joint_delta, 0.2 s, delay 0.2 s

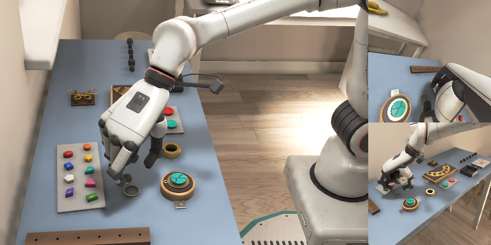R joints -5 6 106 24 52 -80, 606 162 51, 2 1 -100, 64 77 2, 27, tips 24 33 154, 24 100 156, 9 63 103, -14 58 89, -31 56 81. Torso joints 292. Base. Camera 596 865 684, -9 -81 -57, -100 6 8

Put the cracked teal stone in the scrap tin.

R506377640538486471499t500501500i500500500m500500502r500500504l501500503 B500500500
